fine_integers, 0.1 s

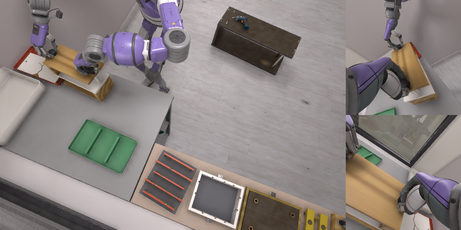R 550 -71 987, -1 0 -100, 96 27 -1, 22, tips 15 30 124, 21 65 125, 4 68 125, -13 63 122. L 487 144 987, -1 1 -100, -46 89 1, 23, tips 15 -30 123, 21 -69 125, 4 -67 124, -13 -65 121. Base. Camera 621 741 1721, -28 -22 -94, -67 74 3
54974,-7059,98696,-19000,-24938,93,2162,1537,2975,12366,2087,6458,12486,367,6814,12493,-1293,6348,12203,48703,14380,98692,7473,-30468,-153,2265,1529,-3028,12331,2068,-6868,12541,359,-6717,12439,-1292,-6489,12119,0,0,0

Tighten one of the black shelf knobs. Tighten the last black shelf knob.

55206,-6999,98796,-24118,-20147,81,624,1738,5473,11467,1988,4955,11999,473,5907,12193,-1291,6425,12196,48743,14343,98703,647,-31395,-160,745,1822,-5622,11330,2075,-4873,11943,466,-5745,12162,-1292,-6239,12119,4,-5,0
